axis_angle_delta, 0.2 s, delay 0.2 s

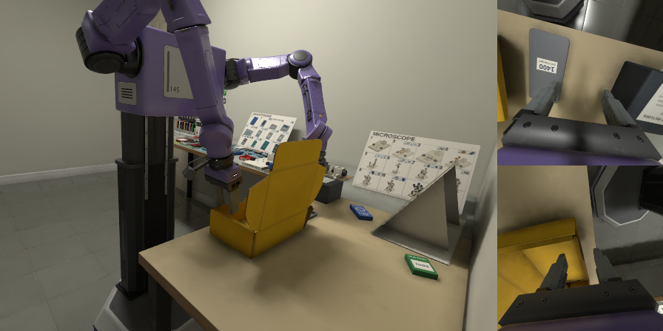R 397 -77 821, 2 26 -97, -100 10 1, 50. L 486 268 806, 0 0 -100, 4 100 0, 83. Base. Camera 829 -576 1106, -58 78 -25, 78 61 9

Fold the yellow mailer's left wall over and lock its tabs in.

right position: 0.1 0.7 -2.7; rotation: 0.29 -0.96 0.00 0.5; gripper: 0.2
left position: 0.5 -1.9 1.5; rotation: -0.96 0.10 -0.25 3.9; gripper: 9.0
base: 0.0 0.0 0.0
